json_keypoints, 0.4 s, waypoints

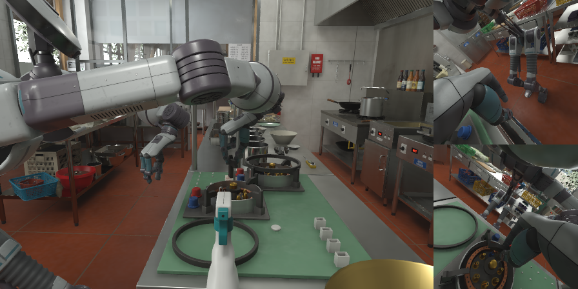R 669 148 186, -7 -3 -100, -100 -6 7, 0, tips 21 45 153, 24 71 155, 9 56 79. L 387 260 88, 0 0 -100, 60 80 0, 9, tips 21 -37 153, 23 -79 155, 9 -54 92. Camera 530 -848 466, 8 97 -22, 100 -9 1
{"right": {"points": [677.3, 151.4, 305.6, 679.1, 148.8, 185.3, 659.1, 147.6, 186.7], "thumb": [21.1, 44.6, 152.7], "index": [24.2, 71.0, 154.7], "middle": [8.8, 56.2, 78.6]}, "left": {"points": [386.8, 260.1, 208.3, 395.4, 271.9, 88.4, 378.0, 248.6, 88.3], "thumb": [21.3, -37.1, 153.5], "index": [23.5, -79.0, 154.7], "middle": [8.5, -54.3, 92.5]}}

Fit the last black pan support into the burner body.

{"right": {"points": [619.9, 244.7, 278.9, 623.2, 242.4, 158.5, 604.7, 233.7, 159.9], "thumb": [23.3, 60.9, 147.3], "index": [27.0, 54.6, 148.8], "middle": [8.8, 56.3, 78.7]}, "left": {"points": [386.4, 260.4, 208.3, 395.1, 271.9, 88.3, 377.8, 248.8, 88.3], "thumb": [21.3, -37.3, 153.5], "index": [23.9, -78.7, 154.7], "middle": [8.5, -53.7, 91.8]}}
